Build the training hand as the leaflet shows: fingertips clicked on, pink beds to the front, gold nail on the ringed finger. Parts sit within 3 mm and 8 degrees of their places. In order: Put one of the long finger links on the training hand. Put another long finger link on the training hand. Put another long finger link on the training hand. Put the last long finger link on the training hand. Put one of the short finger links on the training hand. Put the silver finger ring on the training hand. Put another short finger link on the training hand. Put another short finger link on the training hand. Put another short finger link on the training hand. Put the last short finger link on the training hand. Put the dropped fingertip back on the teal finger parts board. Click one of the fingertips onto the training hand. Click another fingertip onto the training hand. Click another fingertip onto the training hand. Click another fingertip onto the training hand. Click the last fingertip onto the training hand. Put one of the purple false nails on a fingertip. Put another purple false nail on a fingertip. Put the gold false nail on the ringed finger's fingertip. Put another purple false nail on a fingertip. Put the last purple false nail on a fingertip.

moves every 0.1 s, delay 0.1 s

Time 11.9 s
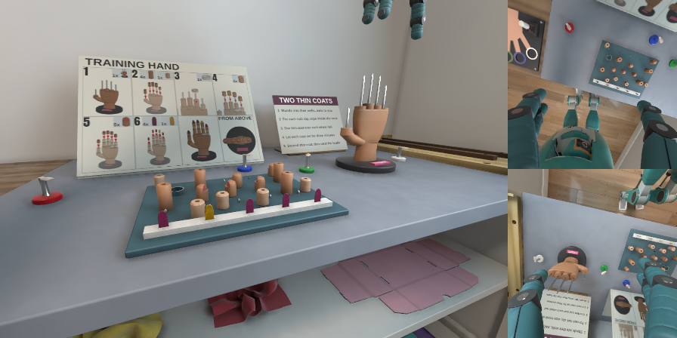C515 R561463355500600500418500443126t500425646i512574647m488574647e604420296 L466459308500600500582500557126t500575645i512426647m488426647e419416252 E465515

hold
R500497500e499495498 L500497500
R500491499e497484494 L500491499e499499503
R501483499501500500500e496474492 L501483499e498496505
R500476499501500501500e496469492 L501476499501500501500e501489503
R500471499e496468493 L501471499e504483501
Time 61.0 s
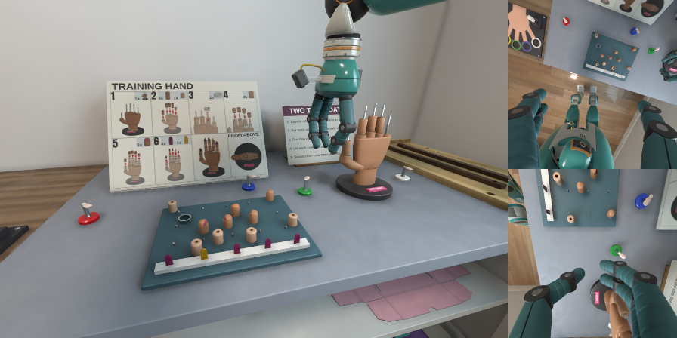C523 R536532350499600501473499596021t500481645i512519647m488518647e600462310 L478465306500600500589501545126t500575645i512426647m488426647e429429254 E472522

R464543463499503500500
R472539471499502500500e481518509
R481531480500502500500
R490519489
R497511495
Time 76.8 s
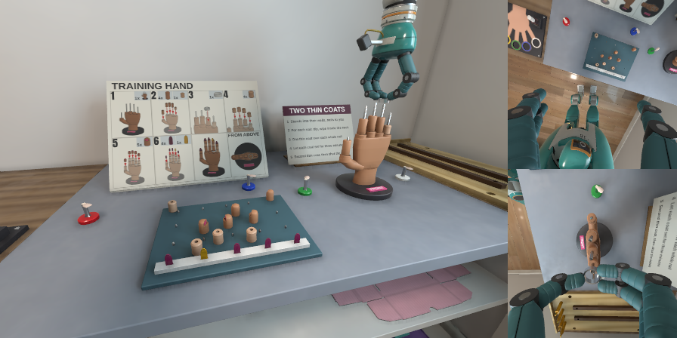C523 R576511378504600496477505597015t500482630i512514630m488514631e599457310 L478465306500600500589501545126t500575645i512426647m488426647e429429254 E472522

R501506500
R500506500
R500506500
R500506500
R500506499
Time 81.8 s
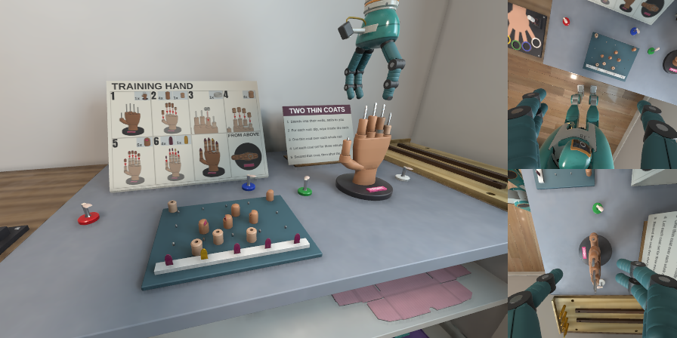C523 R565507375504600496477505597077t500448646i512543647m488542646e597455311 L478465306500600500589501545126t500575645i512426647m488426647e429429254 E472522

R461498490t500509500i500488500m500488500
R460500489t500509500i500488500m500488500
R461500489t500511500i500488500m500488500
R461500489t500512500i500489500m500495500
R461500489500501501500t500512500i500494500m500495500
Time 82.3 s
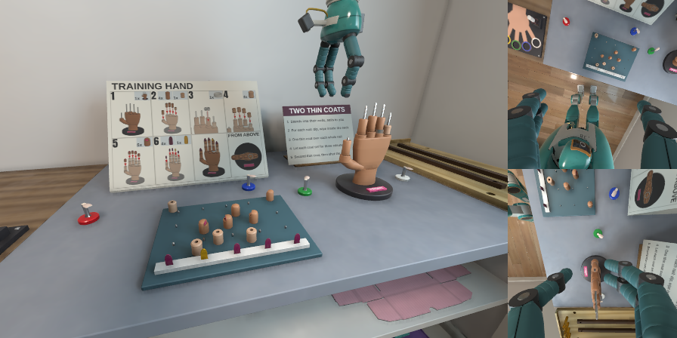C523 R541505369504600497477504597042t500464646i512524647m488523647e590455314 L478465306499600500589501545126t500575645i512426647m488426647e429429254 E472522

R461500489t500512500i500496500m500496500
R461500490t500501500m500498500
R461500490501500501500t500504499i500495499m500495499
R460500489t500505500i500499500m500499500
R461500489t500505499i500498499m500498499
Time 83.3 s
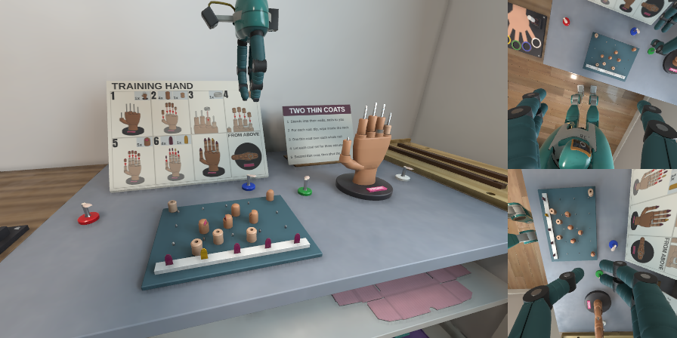C523 R499507358502600498477502597022t500480645i512518646m488518646e563456321 L478465306499600500589501545126t500575645i512426647m488426647e429429254 E472522

R461534490
R461542490
R461545490
R461547489501500501500
R461546490
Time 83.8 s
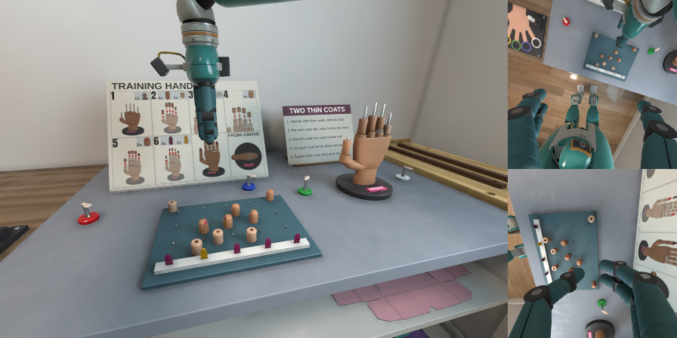C523 R477527352501600499478501598021t500480645i512518646m488518647e546466320 L478465306499600500589501545126t500575645i512426647m488426647e429429254 E472522

R463545490
R466543491
R474538493
R483529496501500501500
R492517498
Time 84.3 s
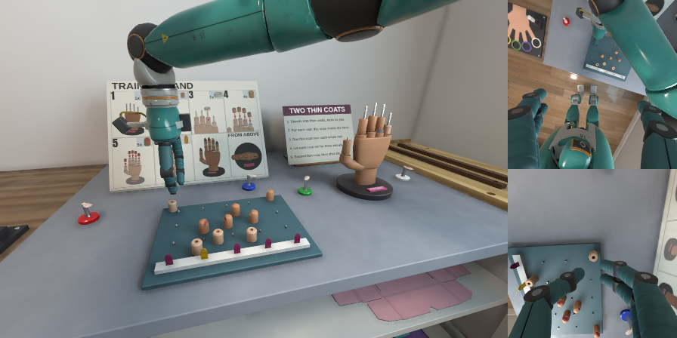C523 R460549348501600500478501598021t500480645i512518646m488518647e526479314 L478465306499600500589501545126t500575645i512426647m488426647e429429254 E472522

R497509499
hold
hold
hold
R501505501
R501510501
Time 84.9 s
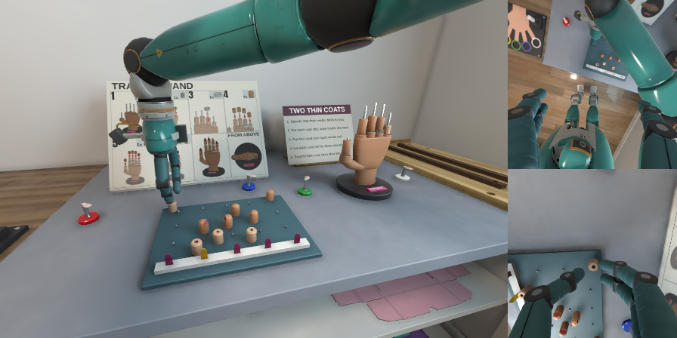C523 R458553347500600500478500598021t500480645i512518646m488518647e524481312 L478465306500600500589501545126t500575645i512426647m488426647e429429254 E472522

R500512500
R499511500t500504500i500496500m500495500
R500508500
R500505500t500505500i500495500m500494500
Rt500505500i500495500m500494500
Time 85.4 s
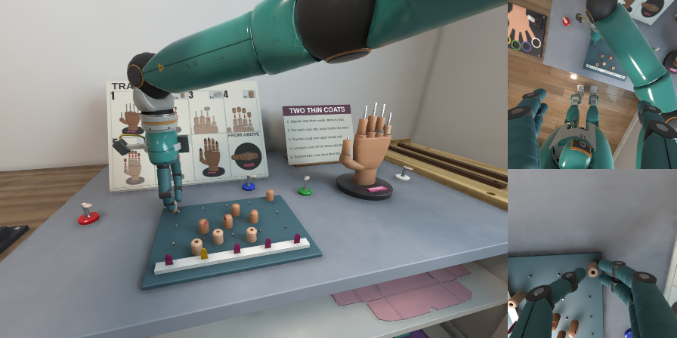C523 R459558347500600500478500598016t500483645i512516646m488515647e522484311 L478465306500600500589501545126t500575645i512426647m488426647e429429254 E472522

Rt500505500i500495500m500494500
Rt500499500i500498500m500499500
Rt500504498i500497499m500497498
Rt500508497i500495498m500494497
R500499500t500512495i500493496m500492496
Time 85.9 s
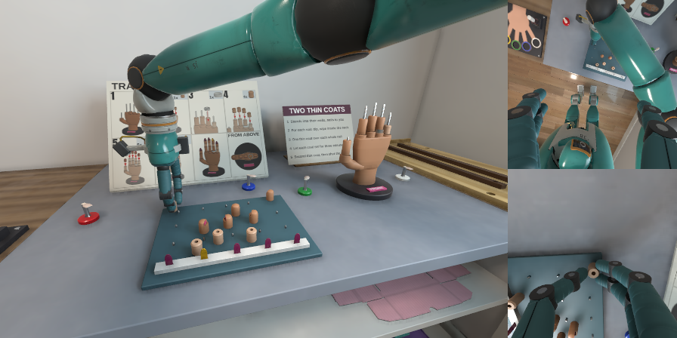C523 R459559348500600500478500598010t500485646i512513647m488511647e522484311 L478465306500600500589501545126t500575645i512426647m488426647e429429254 E472522

R502496500t500510496i500493497
R508488502t500510496i500492497m500492497
R517481504t500508497i500493498m500494498
R532475508t500506498i500494498m500495499
R545471512500500500500
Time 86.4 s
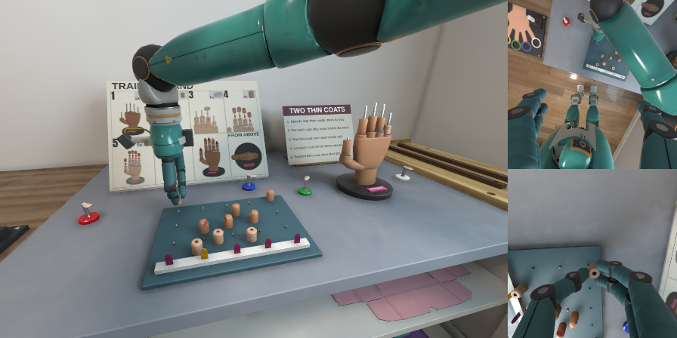C523 R462554348500600501478499598007t500488645i512512646m488510646e528482314 L478465306500600500589500545126t500575645i512426647m488426647e429429254 E472522

R556468515t500507497m500494498
R561468515500499500500t500508496i500492497m500493497
R561468515501499500500t500509496
R561468516t500510496i500491497m500492497
R562467517
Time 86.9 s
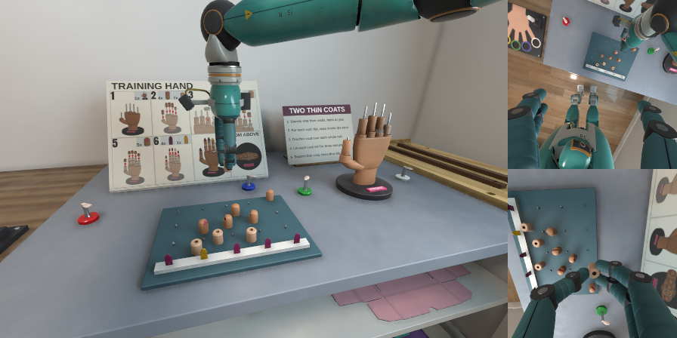C523 R491537355499600502477498597007t500488645i512512646m488510646e558471322 L478465306500600500589500545126t500575645i512426647m488426647e429429254 E472522

R562468516
R562468516500499500500t500508497i500493497m500494498
R561468516501499500500t500506498i500494498m500495498
R561468516
R561468516
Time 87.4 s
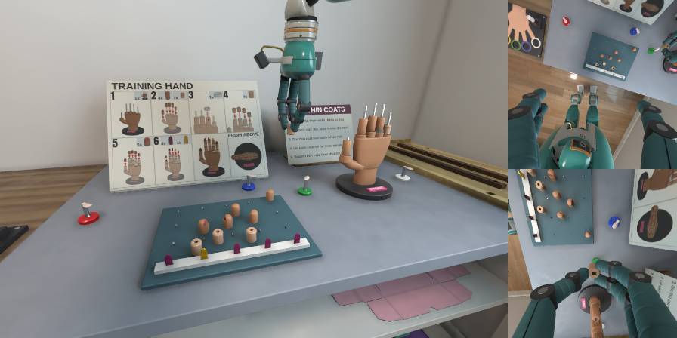C523 R525520364499600503477496597007t500487645i512512647m488510647e585461317 L478465306500600500589500545126t500575645i512426647m488426647e429429254 E472522

R561468516
R560469516501500500500e525483484
R558475515
R553483513501499499500
R540496510
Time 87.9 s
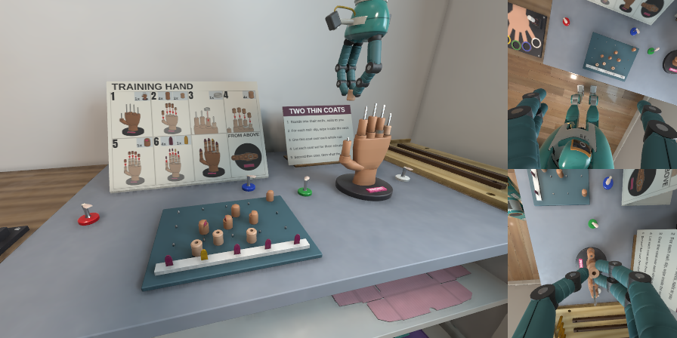C523 R558503372499600504477495597007t500487645i512512647m488510647e600453308 L478465306500600500589500545126t500575645i512426647m488426647e429429253 E472522

R526505508
R513508505
R505506502
hold
hold
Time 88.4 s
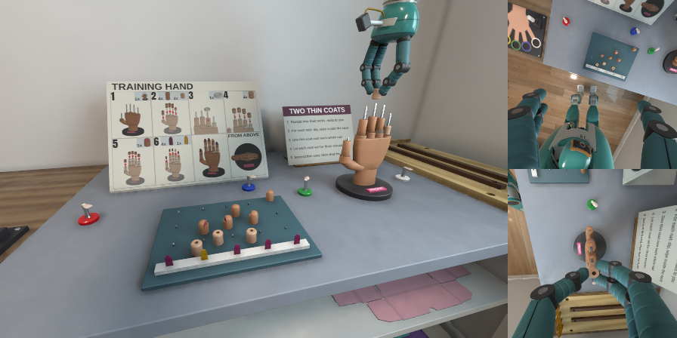C523 R571504376499600505476495597007t500487645i512512647m488510647e604454306 L478465306500600500589501545126t500575645i512426647m488426647e429429253 E472522

hold
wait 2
R500501500499500501500
R501503500498500502500
R501505500
R500506500
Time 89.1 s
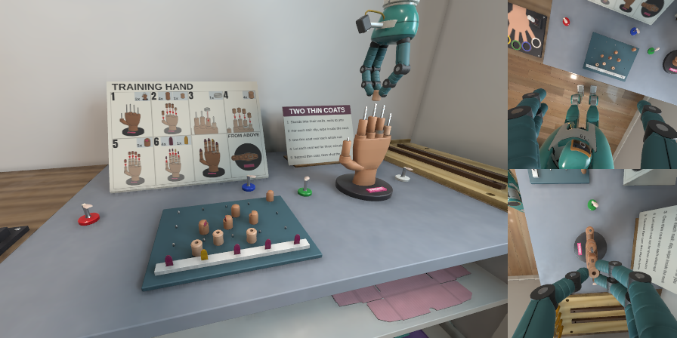C522 R570506378498600503475496597007t500487645i512512647m488510647e603455309 L477466308500600500589501546126t500575645i512426647m488426647e429430255 E472522

R500509500
R500511501
R500513501
R500514500
R500511500
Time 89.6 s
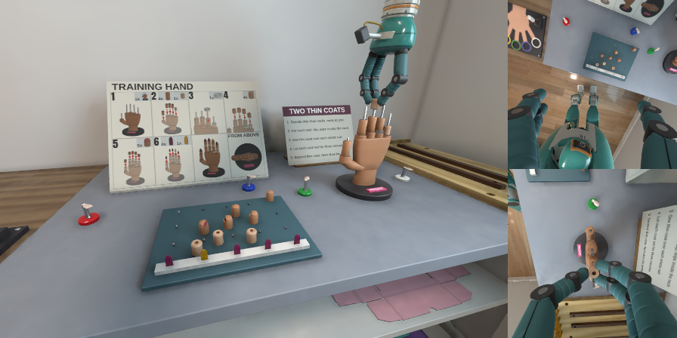C522 R570511378498600503475497597007t500487645i512512647m488510647e603456309 L477466308500600500589501546126t500575645i512426647m488426647e429430255 E472522

R500506500t500505498i500495498m500497499
Rt500502499i500498499m500499499
Rt500499500i500501500m500501500
Rt500498500i500502500m500502500
Rt500497500i500503500m500503500
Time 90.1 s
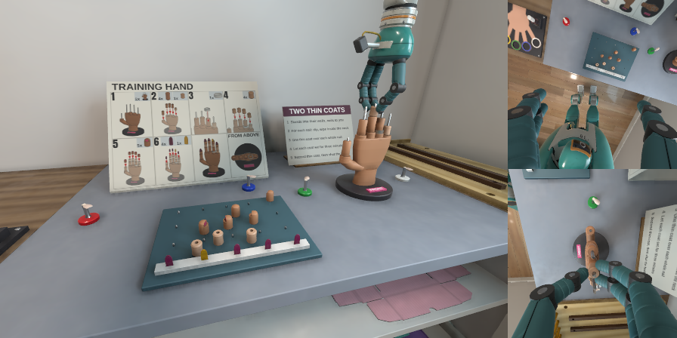C522 R570514378498600503475497597009t500486645i512513647m488511647e604457309 L477466308500600500589501546126t500575645i512426647m488426647e429430255 E472522

Rt500496500i500504500m500504500
Rt500495500i500505500m500508500
Rt500497500i500503500m500506500
Rm500503500
hold
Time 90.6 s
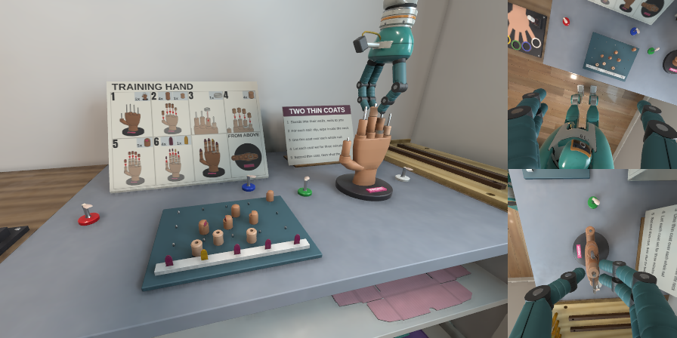C522 R570514378498600503475497597020t500481645i512518647m488518647e604457309 L477466308500600500589501546126t500575645i512426647m488426647e429430254 E472522

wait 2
R500497500
R499492499
R497485497499498500500
R491480493499496500500
R479483485500491500500
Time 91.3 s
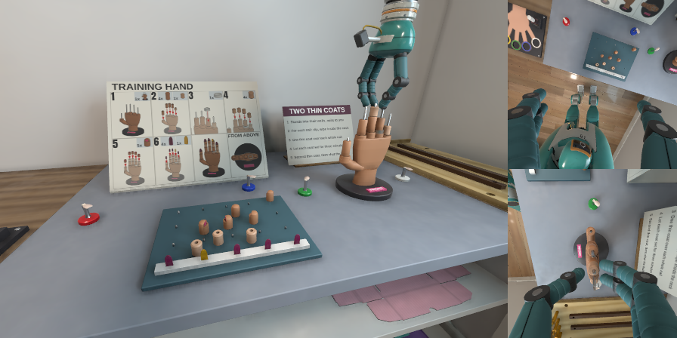C522 R569511377498600502474497596021t500480645i512518647m488518647e604456309 L477466308500600500589501546126t500575645i512426647m488426647e429430254 E472522

R468491476500487499500
R458501468500483499500
R451510464499480499500
R449523462499478499500e492503506
R448533462499478500500
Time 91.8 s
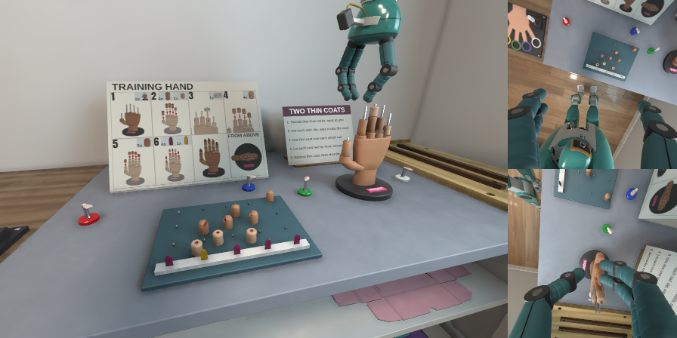C522 R551508364499600502450498586021t500480645i512518647m488518647e603455309 L477466308500600500589501546126t500575645i512426647m488426647e429430255 E472522

R449540462499479500500
R448545462499479500500
R448547462500478500500
R448547461500478500500
R451546463500479499500e462525516
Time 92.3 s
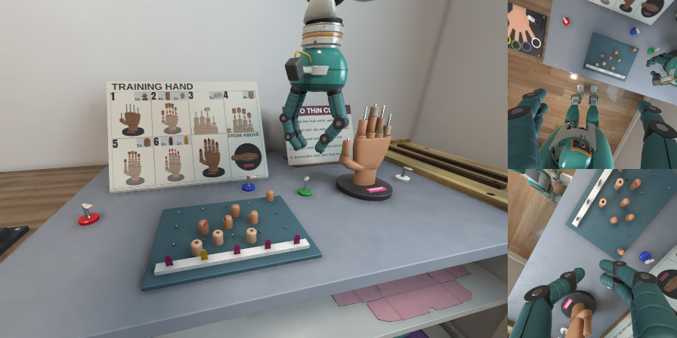C523 R526526343499600500422499563021t500480645i512518647m488518647e593463314 L478465306499600500589501545126t500575645i512426647m488426647e429429253 E472522

R454543466500481500500e460524513
R464538473500485500500
R475530482500490500500
R487520490500494500500
R495510496
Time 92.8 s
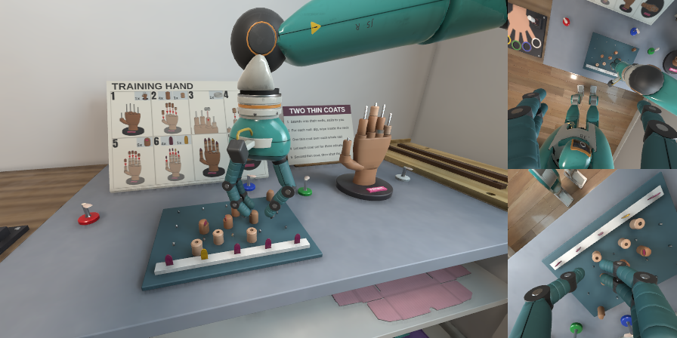C523 R502550325500600500405500532021t500480645i512518647m488518647e575476320 L478465306499600500589501545126t500575645i512426647m488426647e429429253 E472522

hold
R500501500
hold
hold
R501505501
R501510502
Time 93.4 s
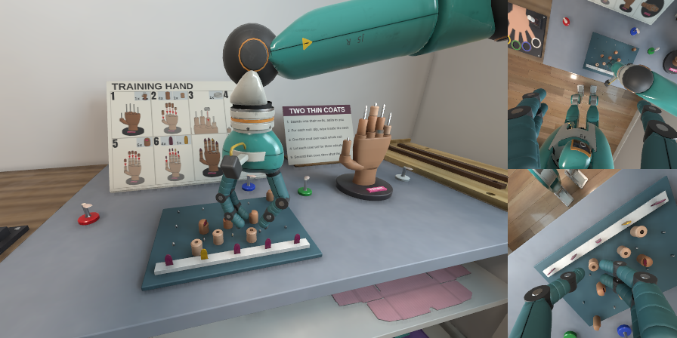C523 R500553324500600500405500530021t500480645i512518647m488518647e573477320 L478465306500600500589501545126t500575645i512426647m488426647e429429253 E472522

R501513501
R500511500t500504500i500495500m500496500
R500508500t500505500m500495500
R500505500t500505500i500495500m500495500
Rt500505500i500494500m500495500
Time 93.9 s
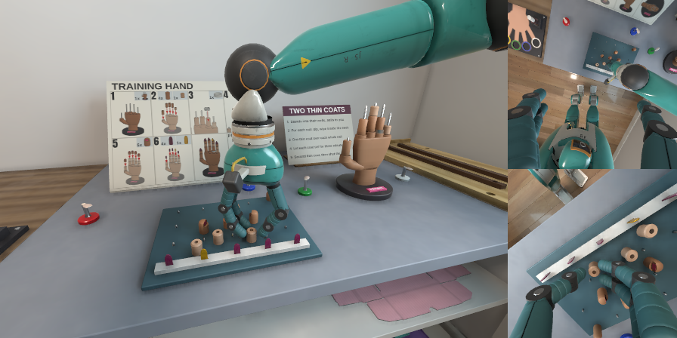C523 R501558324500600500405500530015t500483645i512515647m488516647e573480320 L478465306500600500589501545126t500575645i512426647m488426647e429429253 E472522

Rt500505500i500495500m500495500
Rt500499500i500499500m500495500
Rt500503499i500497499m500498499
Rt500508496i500494497m500496497
R501498501t500510496m500496497
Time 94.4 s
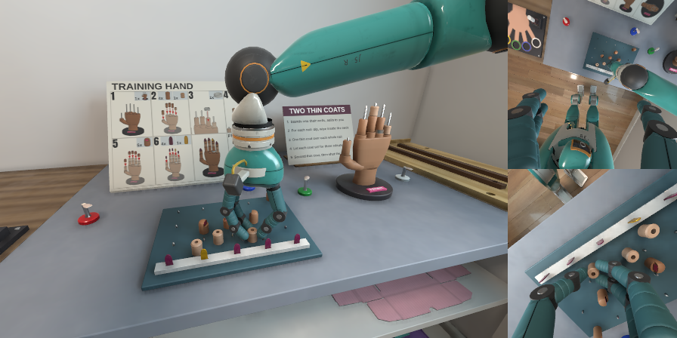C523 R501559324500600500405500530010t500485646i512512647m488511647e573481320 L478465306500600500589501545126t500575645i512426647m488426647e429429254 E472522

R502494502500501500500m500495498
R508484507500503501500i500494497
R516474513500506501500m500494498
R527465521500510500500i500493498
R537459528500514500500
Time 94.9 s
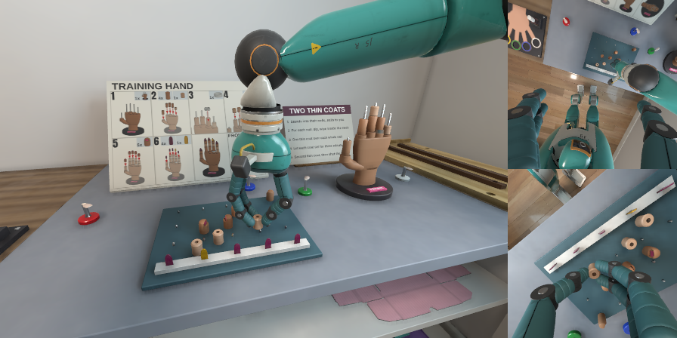C523 R504552327499600501406499534007t500487645i512512646m488512646e577476319 L478465306500600500589501545126t500575645i512426647m488426647e429429253 E472522

R542455533500516501500i500493498
R544455534500517501500m500493498
R545456535500517501500t500509497i500492497
R545456535501517500500
R545455535501517500500
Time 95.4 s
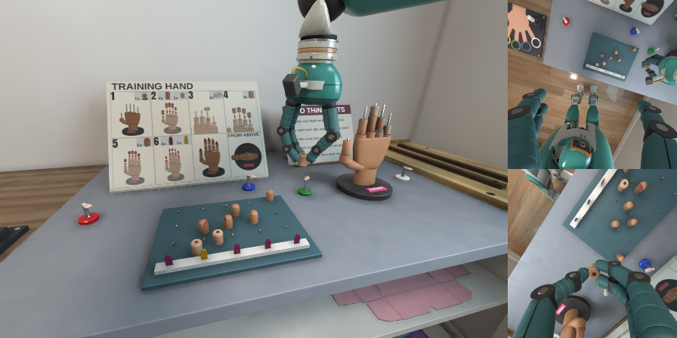C523 R527529345498600501420498560007t500487645i512512647m488512647e595463313 L478465306500600500589500545126t500575645i512426647m488426647e429429253 E472522

R544455535501517500500t500509496m500493497
R545457535501517500500e511483490
R544462535501517501500t500510496i500491497m500492497e506484493
R542473533500516500500
R539486530500514500500
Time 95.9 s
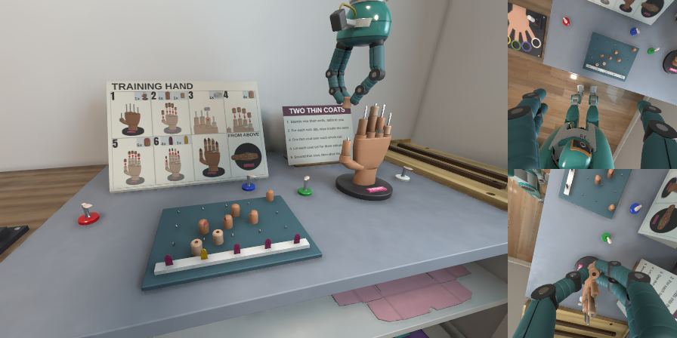C523 R551506363497600504443496582007t500488645i512512647m488511647e603453306 L478465306500600500589501545126t500575645i512426647m488426647e429429253 E472522

R528500523501511500500i500491496
R519509516501508499500
R509510508501504499500
R503507502
hold
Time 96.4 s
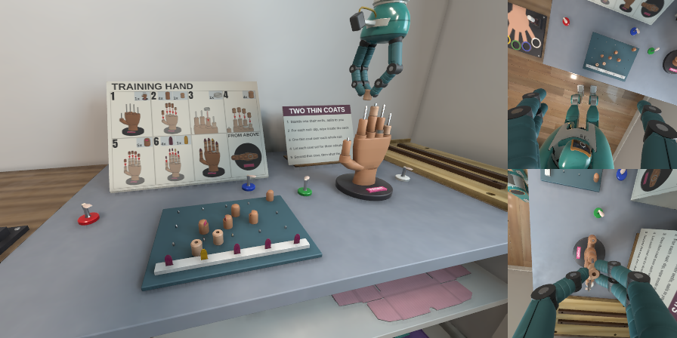C523 R565505374498600504459496591007t500488645i512511647m488511647e603454307 L478465306500600500589501545126t500575645i512426647m488426647e429429253 E472522

R500501500
hold
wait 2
R500502500499500499500
R499504500498500499500
R499505501
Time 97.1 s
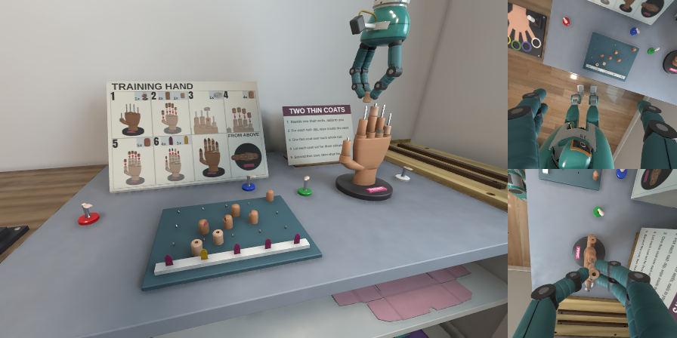C523 R565506374499600504459496591007t500488645i512511647m488511647e603454307 L478465306500600500589501545126t500575645i512426647m488426647e429429253 E472522

R500506501
R500509500
R500512500
R500514500
R500514500
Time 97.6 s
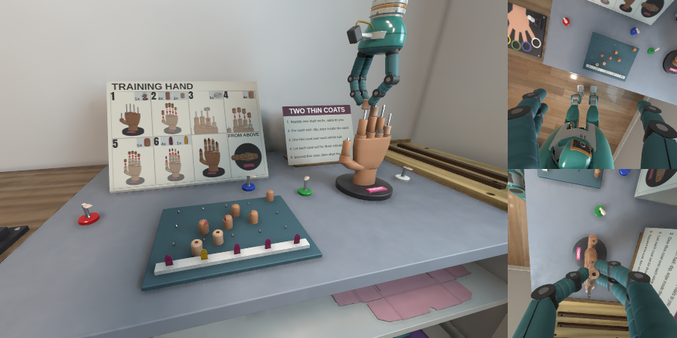C523 R565510374499600503459497591007t500488645i512511647m488511647e602456308 L478465306500600500589501545126t500575645i512426647m488426647e429429253 E472522

R500511500
R500506500t500508497i500494498m500494498
Rt500503499i500498499m500498499
Rt500499500i500501500m500501500
Rt500498500i500502500m500502500
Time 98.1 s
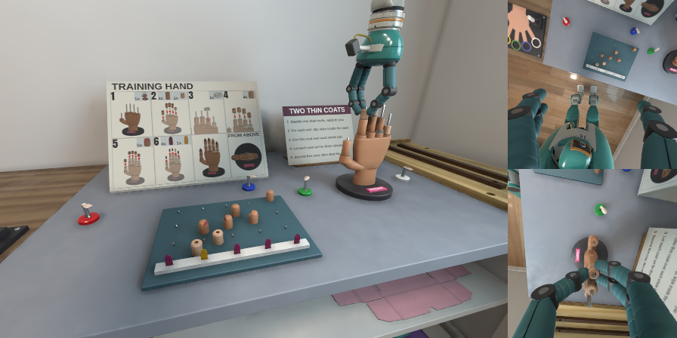C523 R565515374499600503459497591008t500487646i512512647m488512647e603457308 L478465306500600500589501545126t500575645i512426647m488426647e429429253 E472522

Rt500497500i500503500m500503500
Rt500496500i500504500m500504500
Rt500495500i500505500m500505500
Rt500497500
hold
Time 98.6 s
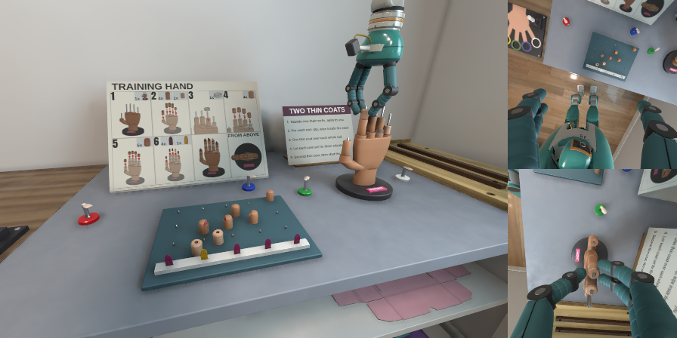C523 R565515374499600503459497591017t500482646i512516647m488516647e603457308 L478465306500600500589501545126t500575645i512426647m488426647e429429253 E472522

hold
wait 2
R500497500
R498492499
R492485495500497500500
R484480490500494500500
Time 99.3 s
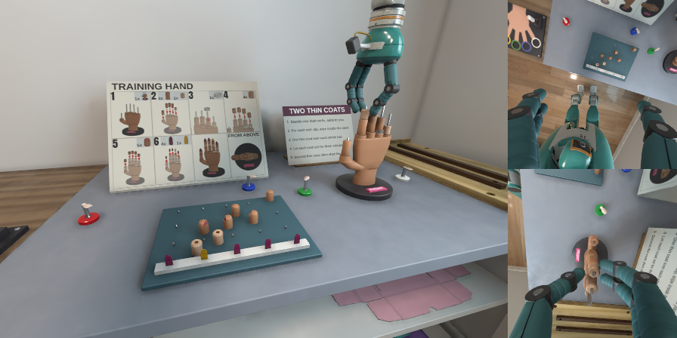C523 R565514374499600503459497591021t500481646i512519647m488519647e603457308 L478465306500600500589501545126t500575645i512426647m488426647e429429253 E472522

R472483481500489500500
R460490473499485499500
R452498467499482499500
R448505465499481500500
R447515464499481500500e485503509
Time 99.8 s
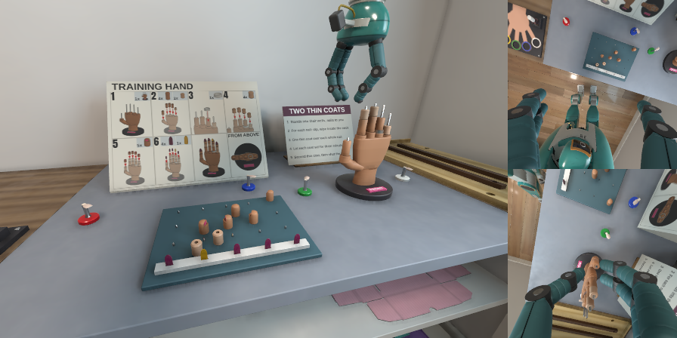C523 R547507363500600502440498580021t500481646i512519647m488519647e600455309 L478465306500600500589501545126t500575645i512426647m488426647e429429253 E472522

R447524464499480500500
R447531465499480500500
R447536465499480500500
R447539464499480500500
R447538464500481500500
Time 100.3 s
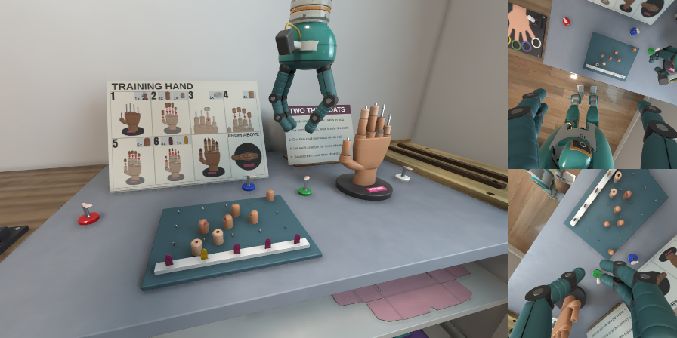C523 R519520344500600501415499553021t500481646i512519647m488519647e588461315 L478465306499600500589501545126t500575645i512426647m488426647e429429254 E472522

R447538464500481500500e456521512
R447539465500480500500
R449538467500481500500
R454536469499483500500
R466532477500487500500
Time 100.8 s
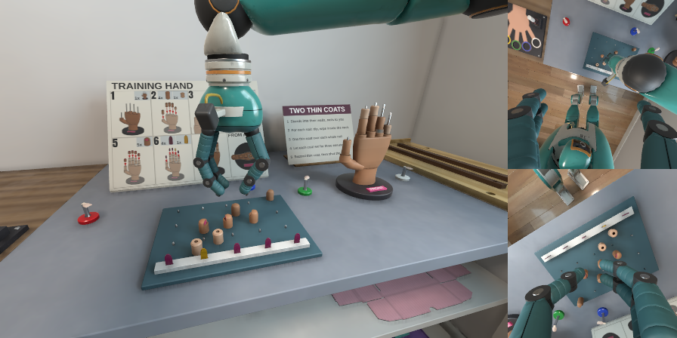C523 R490541325500600501402500519021t500481646i512519647m488519647e564473321 L478465306499600500589501545126t500575645i512426647m488426647e429429254 E472522

R478526485500492500500
R489516493500496501500
R496508497
hold
R500501500
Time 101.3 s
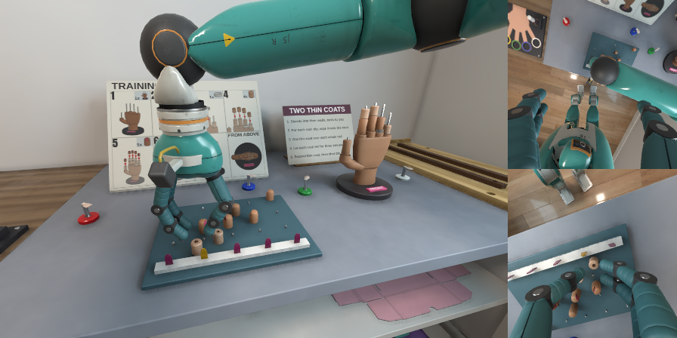C523 R479553318500600500400500505021t500481646i512519647m488519647e553480321 L478465306499600500589501545126t500575645i512426647m488426647e429429254 E472522

hold
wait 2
R500505500
R500510500
R500513500
R500511500t500505500i500495500m500495500
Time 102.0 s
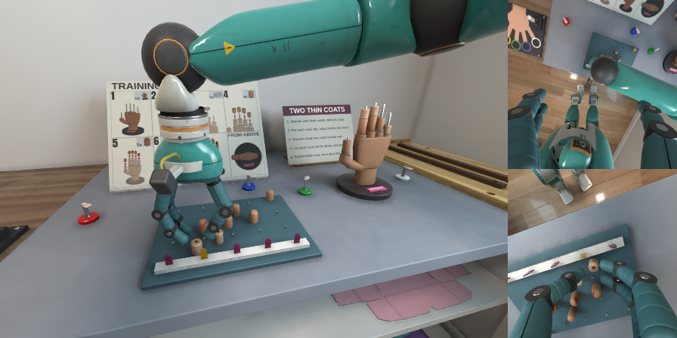C523 R479555317500600500400500505021t500481646i512519647m488519647e552482320 L478465306500600500589501545126t500575645i512426647m488426647e429429254 E472522

R500508500t500506500i500494500
R500505500t500506500i500494500m500494500
Rt500506500i500494500m500494500
Rt500501500i500498500m500494500
Rt500503499i500497499m500498499
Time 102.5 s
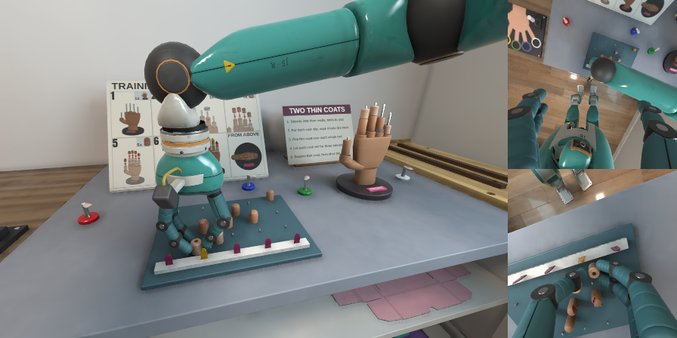C523 R479559317500600500400500505010t500487646i512513647m488513647e552484320 L478465306500600500589501545126t500575645i512426647m488426647e429429254 E472522

Rt500507497i500494498m500496498
Rt500511495i500492496m500494497
R500498500
R501495501t500511495i500491496m500493497
R504488503500501500500t500510496i500490496
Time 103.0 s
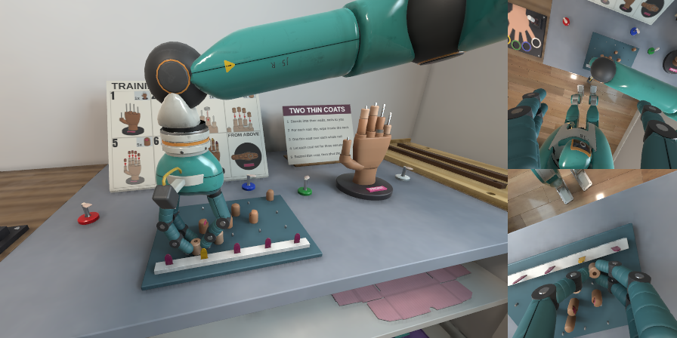C523 R479559317500600500400500505006t500488645i512513647m488511646e552484320 L478465306500600500589501545126t500575645i512426647m488426647e429429254 E472522

R509481505500504500500
R520474513500509500500i500489496
R532469520500515500500t500510496
R544467527500520501500
R550467531500523501500
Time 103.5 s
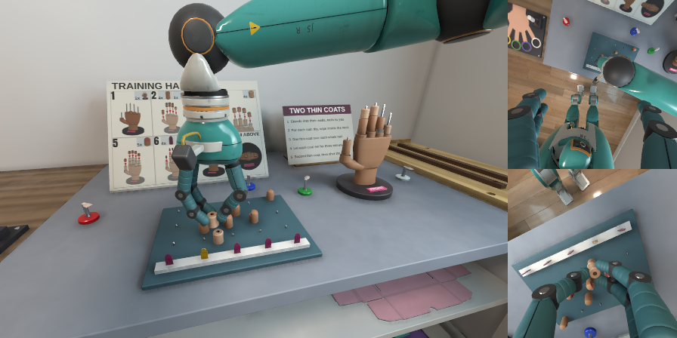C523 R488547323500600501402500518005t500489645i512513647m488510646e562477321 L478465306500600500589500545126t500575645i512426647m488426647e429429254 E472522

R554467533500524500500
R553467533500524500500
R554466533500525501500
R554466533500525501500e538475484
R553467533500524500500
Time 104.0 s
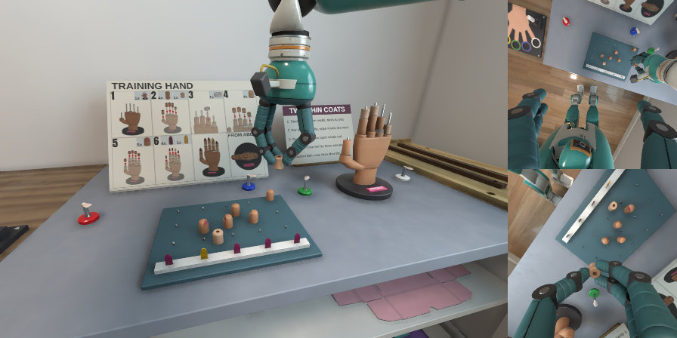C523 R513531338498600501416498555006t500489645i512513647m488510646e588465316 L478465306500600500589500545126t500575645i512426647m488426647e429429254 E472522

R552466533500524500500
R553467533500524500500
R553467533501524500500
R553467533501525500500
R553468533501525500500
